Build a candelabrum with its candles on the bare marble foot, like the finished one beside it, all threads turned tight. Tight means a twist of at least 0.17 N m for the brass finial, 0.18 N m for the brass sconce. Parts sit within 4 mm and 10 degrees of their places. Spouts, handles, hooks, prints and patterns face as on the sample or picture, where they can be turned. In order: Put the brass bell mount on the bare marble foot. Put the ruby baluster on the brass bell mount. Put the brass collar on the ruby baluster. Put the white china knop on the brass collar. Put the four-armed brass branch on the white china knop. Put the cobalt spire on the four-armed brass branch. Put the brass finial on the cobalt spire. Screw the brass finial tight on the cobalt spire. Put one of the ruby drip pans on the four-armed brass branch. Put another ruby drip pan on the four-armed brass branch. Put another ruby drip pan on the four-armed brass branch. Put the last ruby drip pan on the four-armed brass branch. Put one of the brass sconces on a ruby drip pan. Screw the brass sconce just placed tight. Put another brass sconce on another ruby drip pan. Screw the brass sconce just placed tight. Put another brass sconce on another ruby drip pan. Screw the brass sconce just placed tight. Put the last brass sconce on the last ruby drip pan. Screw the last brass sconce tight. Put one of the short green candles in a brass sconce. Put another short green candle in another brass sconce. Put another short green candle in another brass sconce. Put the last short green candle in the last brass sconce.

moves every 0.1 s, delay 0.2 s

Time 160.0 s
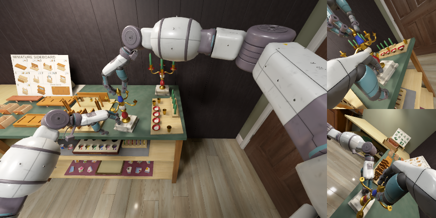C539 R444580382500600501401500484024t521535653i534580655m509580654e575527352 L429630367526593526431536437061t522483653i530401655m506401654e383623233 E476540

R498502502499488499500t500504500i500499499m500501500
Rt500506498i500497498m500499499
Rt501515495i499491497m499493497
Rt502523492i498487496m499488495
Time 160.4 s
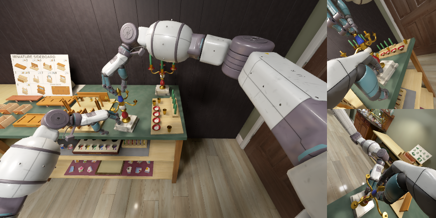C539 R444580382499600500413499451018t522538654i534576655m509576655e568532354 L429630367526593526431536437061t522483653i530401655m506401654e383623233 E476540

Rt503526491i498486496m499487495
R499501502m499489495
hold
Rt502524492m500490496
R499501502500504500500t502522492i497489496m500491496
R499501502500512500500t502521493e512492498
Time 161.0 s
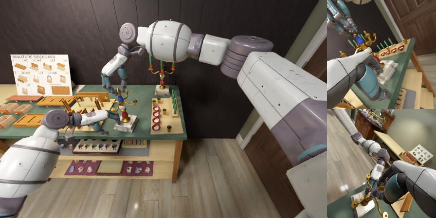C539 R444580382500600500413500451014t521540653i534574654m508575654e567532354 L429630367526593526431536437061t522483653i530401655m506401654e383623233 E476540

R499501502500521500500t502520494i498490497m499492497
R499501502500530500500t502519494e524482495
R499501502500536500500i499490497m500493497
R498501501500538500500t502518494i498491497e522470492 Le500499504
